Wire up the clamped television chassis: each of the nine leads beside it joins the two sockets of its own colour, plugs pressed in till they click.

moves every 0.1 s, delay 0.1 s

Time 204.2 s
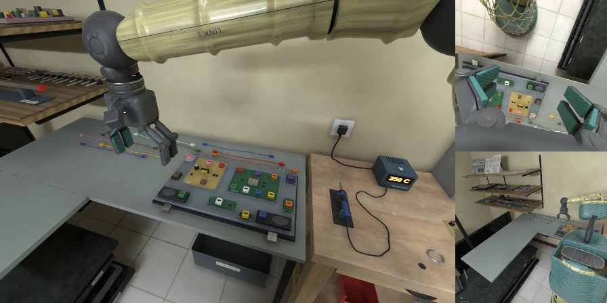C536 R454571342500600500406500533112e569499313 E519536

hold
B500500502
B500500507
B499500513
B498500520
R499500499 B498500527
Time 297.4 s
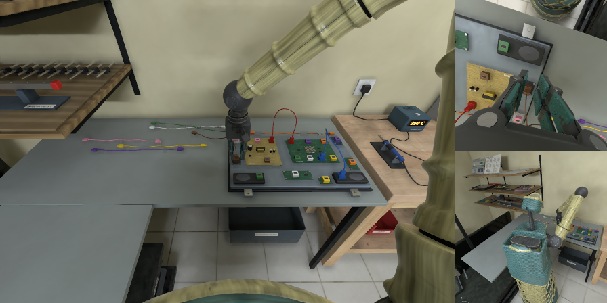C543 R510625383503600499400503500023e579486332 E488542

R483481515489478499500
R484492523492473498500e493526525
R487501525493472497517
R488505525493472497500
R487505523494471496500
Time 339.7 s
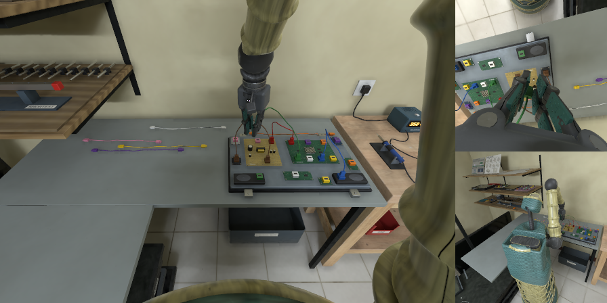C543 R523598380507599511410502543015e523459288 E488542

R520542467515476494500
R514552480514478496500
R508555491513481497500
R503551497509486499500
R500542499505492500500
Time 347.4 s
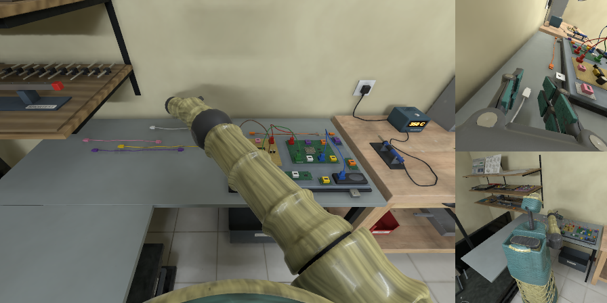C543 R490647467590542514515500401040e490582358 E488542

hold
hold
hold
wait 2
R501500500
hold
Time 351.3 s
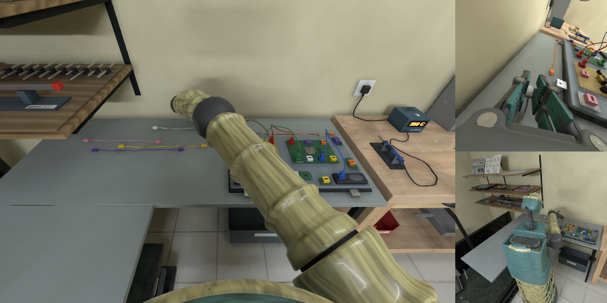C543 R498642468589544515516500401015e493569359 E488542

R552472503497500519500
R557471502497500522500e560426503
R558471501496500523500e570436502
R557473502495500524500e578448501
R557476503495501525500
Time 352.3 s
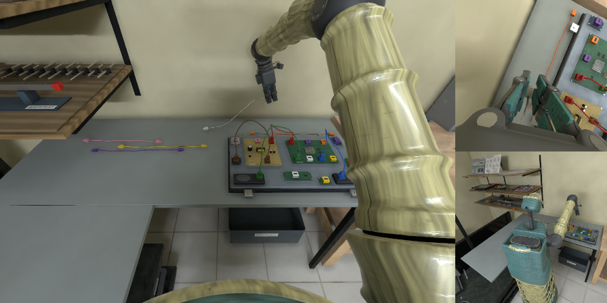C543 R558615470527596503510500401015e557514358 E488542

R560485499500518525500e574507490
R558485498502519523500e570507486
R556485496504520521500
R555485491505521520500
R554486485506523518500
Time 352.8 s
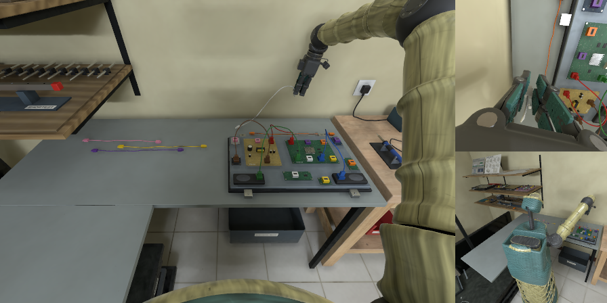C543 R589607469482598504476500403015e596517351 E488542

R545489476506523513500
R532492465505521508500
R515495457503519504500
R500498453501519502500
R489501452499519500500
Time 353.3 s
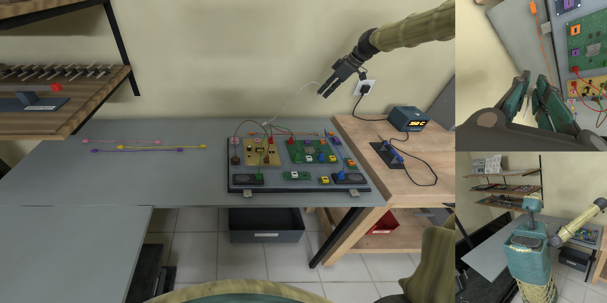C543 R609603454467591525439500421015e621506327 E488542

R482504450498520499500
R478506447499521499500
R476507444499522500500
R476509442499522500500
R477511441499522500500
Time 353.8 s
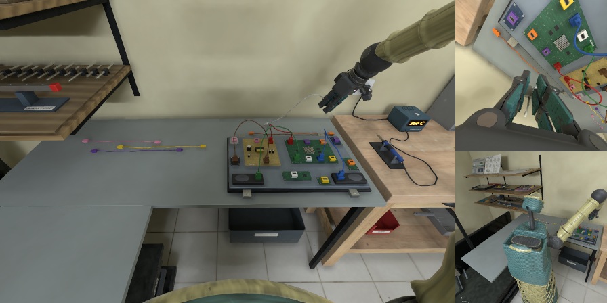C543 R601605426479590537413499451015e613482307 E488542

R480517444499522500500
R482526447498521501500
R482536458498518501500
R485547474499515500500
R492551488499511500500
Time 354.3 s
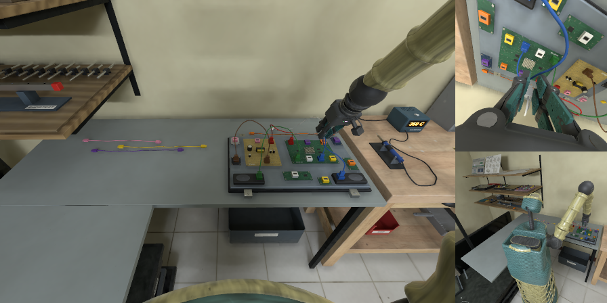C543 R591617397494591542401498490015e591467302 E488542

R498545496500506500500
R500534499
R499526499
R498517500
R499508500
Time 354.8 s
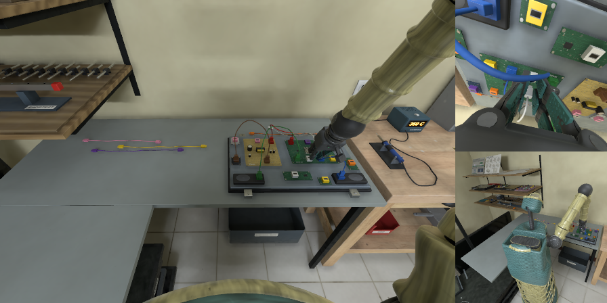C543 R589639393499591542400499501015e589477318 E488542

hold
hold
hold
hold
hold
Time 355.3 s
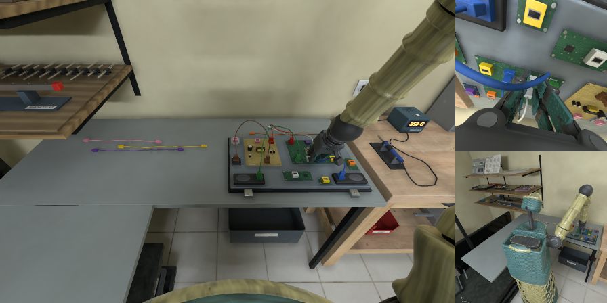C543 R589641393499591542400499501015e590479320 E488542

R499500500499500500500
R499502500498500500500
R499504501498500500500
R499505500
R499505499
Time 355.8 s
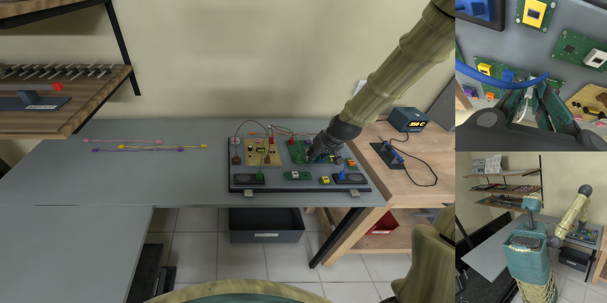C543 R589642394499592540400499501015e589479321 E488542

R499506499
R499506500
R500506500
R500508500
R500510500
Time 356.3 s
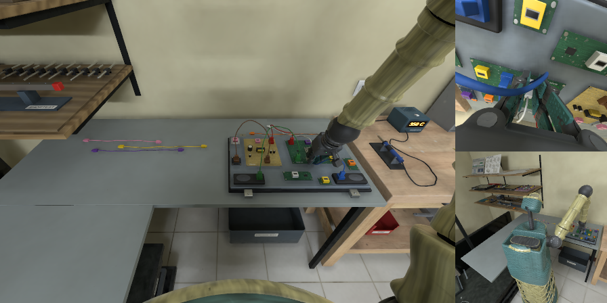C543 R588644394499591541400499501015e590481323 E488542

R500511500
R500512500
R500501501499500500500
R500500501
R500500501498500500500
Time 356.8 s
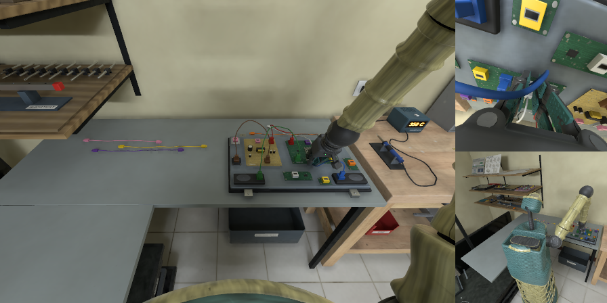C543 R588645394499591542400499500015e591482323 E488542

hold
hold
R500501500
hold
R500501500499500501500
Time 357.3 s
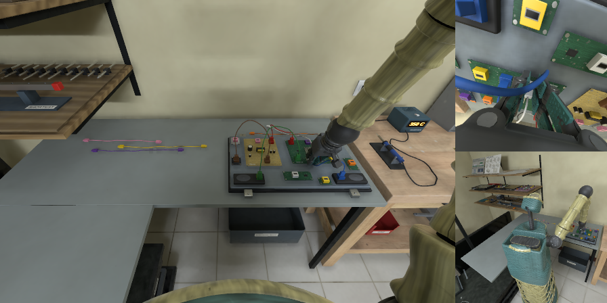C543 R588645394499592540400499500015e590481323 E488542

hold
hold
R500500500500500500500
hold
hold
hold
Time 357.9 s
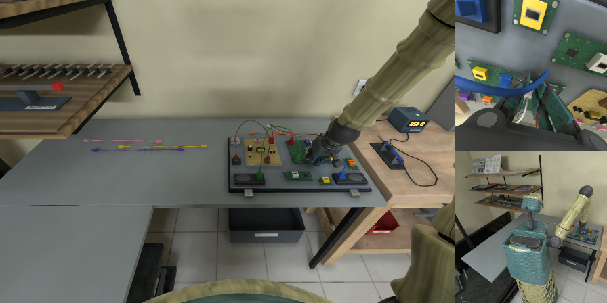C543 R588645393498592540400498500015e591481323 E488542

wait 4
R500500500500500500510
R500500500500500500508
hold
hold
hold
R499492498496500500500
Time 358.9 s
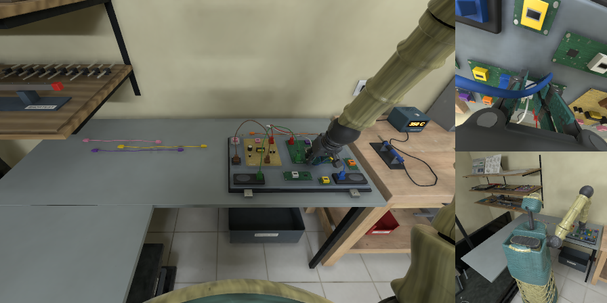C543 R588645393498592540400498500023e591482323 E488542

R499481495491500499500
R499469491486500499500
R499460487481500499500
R499459486479500499500
R500462487479500499500
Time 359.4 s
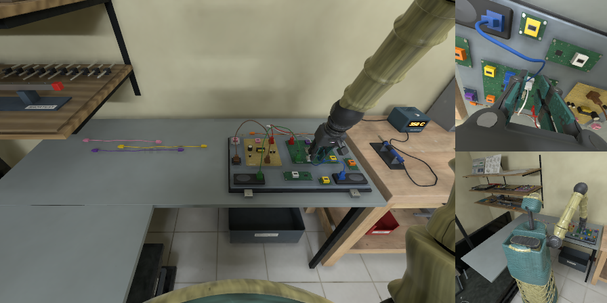C543 R588633390499598521400499500023e577473317 E488542

R500474492484500500500
R500488496
R501498498
hold
hold
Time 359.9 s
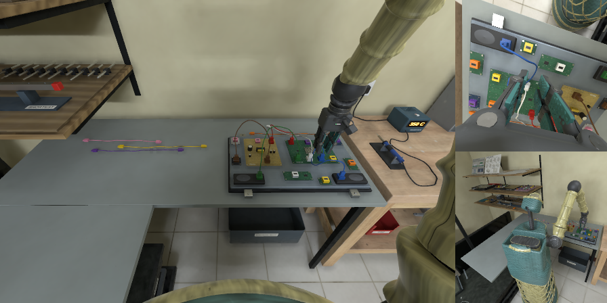C543 R588622386499600500400499500023e566469314 E488542

hold
hold
hold
R500497500
R500484500498500499500
R499468501497500499500
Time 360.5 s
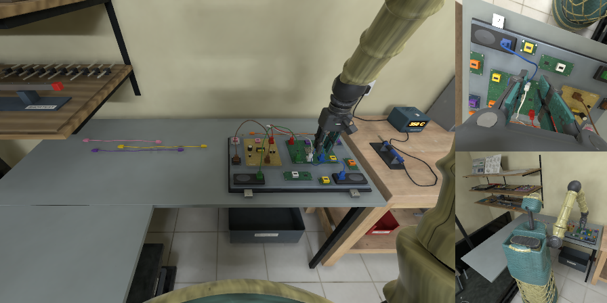C543 R588621386499600500400499500023e567469314 E488542

R498453503495500500500
R497446508493500500500
R492453526494500500500
R486468543496502500517
R482486553493511501500
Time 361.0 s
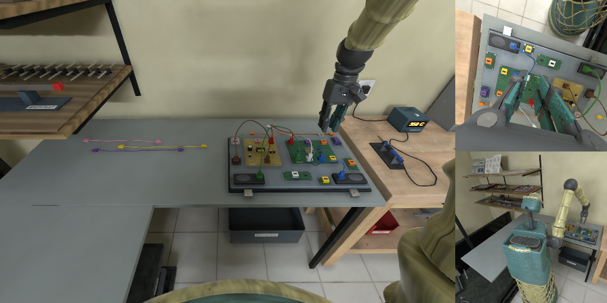C543 R587598392500600491400500500023e560465308 E488542

R481500554490521502500
R482508550488526502500
R485510546488528504500
R487510541489528505500
R488510538489527506500
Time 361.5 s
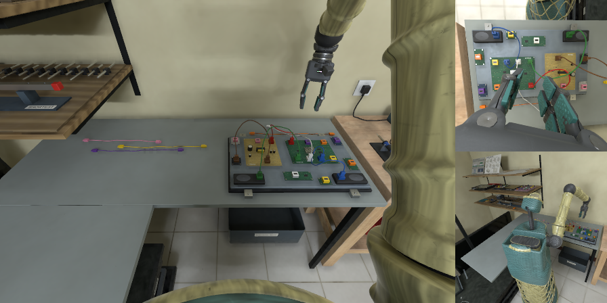C543 R578596419490596475407500536040e553482332 E488542

R489511537490528508500
R490513536491528509500
R492515533492528510500
R493517531493528511500
R494519528494528512500e524531518
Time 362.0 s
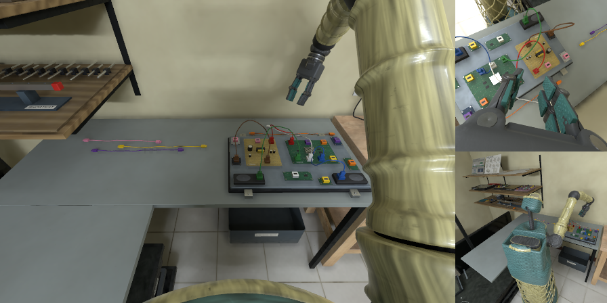C543 R572602439463587469437500577040e561503350 E488542

R495521526495528513500e523527514
R496525524496529513500
R497528521497529513500
R498530518498528514500
R498531515500528514500
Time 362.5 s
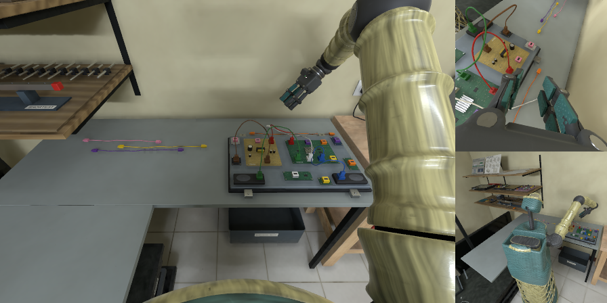C543 R570614453433573488483500599040e573517357 E488542

R499534514502529513500
R498536512503529513500e525506497
R496537512503528512500
R494538512504527511500
R492536511504524510500
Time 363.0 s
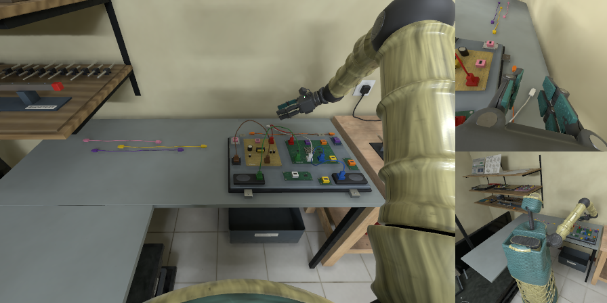C543 R568632461421554529534500594040e587522357 E488542

R490533509504519508500
R489528508503513504500
R490521506502507502500e503515505
R494512503501503501500
hold
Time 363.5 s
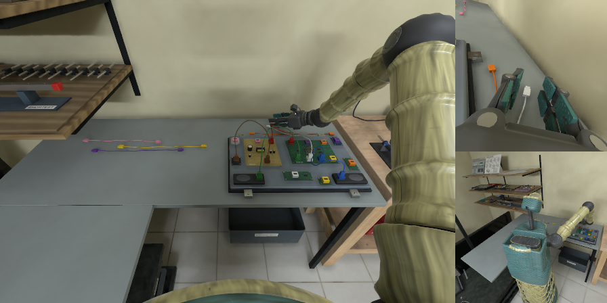C543 R563648466427542554560500580040e596531358 E488542

hold
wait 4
R499499499
hold
hold
hold
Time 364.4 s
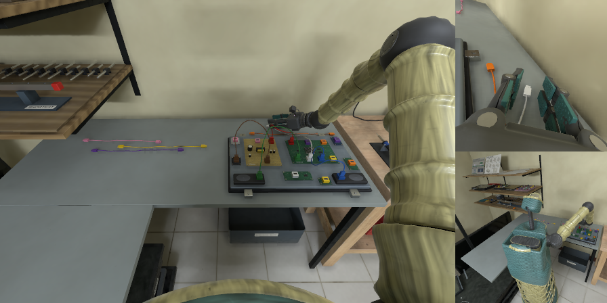C543 R562649466428542555561500580040e596532358 E488542

R498500500
R497502501500501500500
R496504501499501499490
R496504501
R496503501500500500484
R497504501
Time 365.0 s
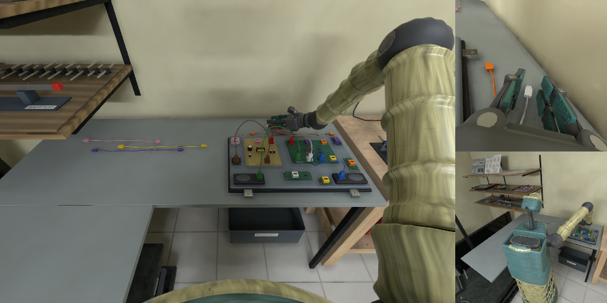C543 R561650467428543555561501579030e595532359 E488542

R498504502
R498504502
R497504501
R497504501
R497504502
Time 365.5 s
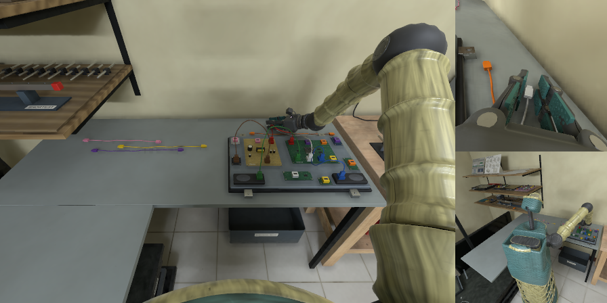C543 R560653468428543555561501579024e594535360 E488542

R500499499
R500499499
hold
hold
hold
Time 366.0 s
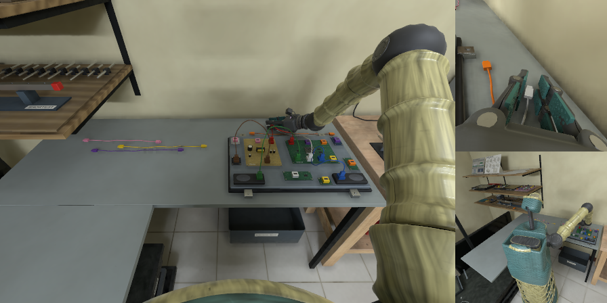C543 R559653468428543555561501579024e594535360 E488542

hold
hold
R500500500500500500476
hold
hold
hold
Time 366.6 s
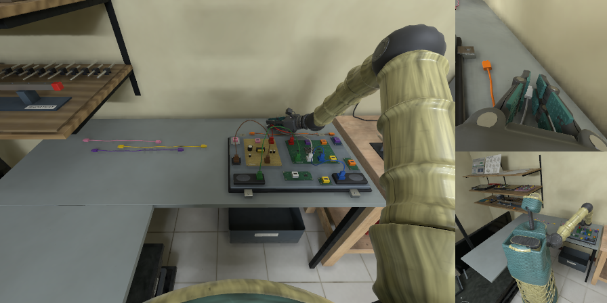C543 R560653468428543555561501579015e594535360 E488542

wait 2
R501484494
R504468488499498498500
R506453479497490494500e487456485
R506447473494482489500e471452486
R505447472493477485500e462454487
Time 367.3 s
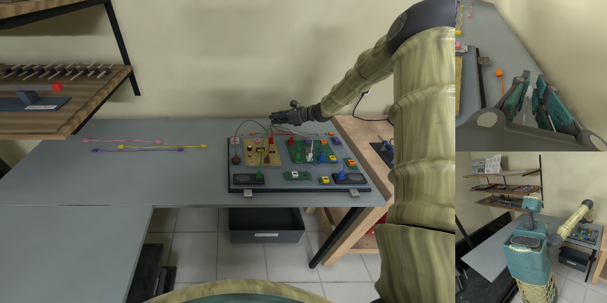C543 R562638461426548547554500584015e593524355 E488542

R505450471493475483500e458461489
R505453472494475483500e459467490
R505456472495475482500e460472490
R503460470497474481500e461474488
R502463469499474481500e461474486
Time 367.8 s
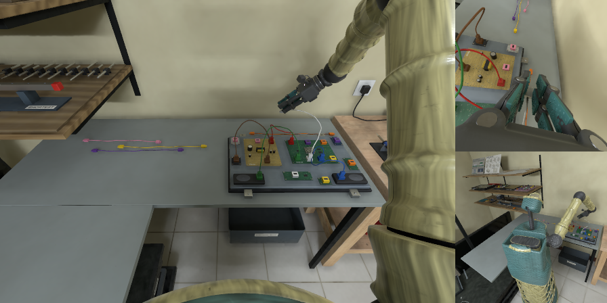C543 R565613446433574509511498599015e573502348 E488542

R501467465500474482500e461472482
R501472461502474482500e461471478
R500478458504474482500
R499482456505475482500
R499487454506475483500
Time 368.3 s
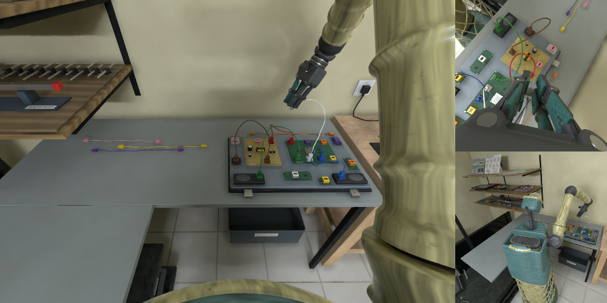C543 R566598425462592488464497593015e554486336 E488542

R499491452508475484500
R499496450510475484500
R499500448511474485500
R499502448512475487500
R500506448513475489500
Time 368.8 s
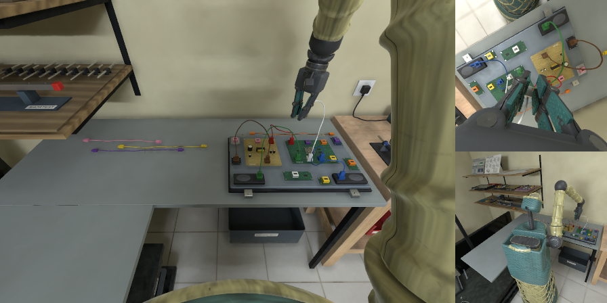C543 R565596399494600496425498566015e536469312 E488542

R501513448514475490500
R502522451515476492500
R503537460516476494500
R504550472516476495500
R504555486514479497500
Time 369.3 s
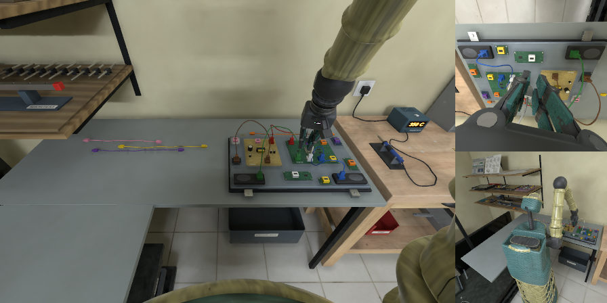C543 R567609374504597526403498525015e544457290 E488542

R503554495513482499500
R502547499509488500500
R501540500505494500500e528526540
R499531500e510521534
R498524500e506518527
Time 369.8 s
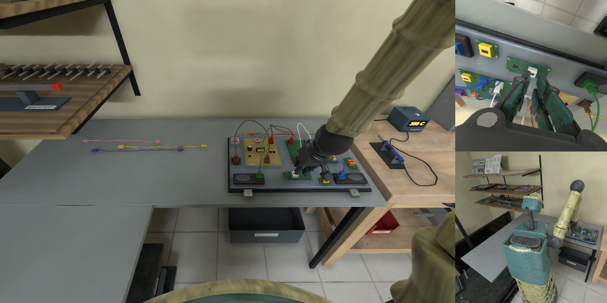C543 R567635371498591542400498500015e573467309 E488542

R500514500e503511516
R501506500e502505506
Re501501500
hold
hold
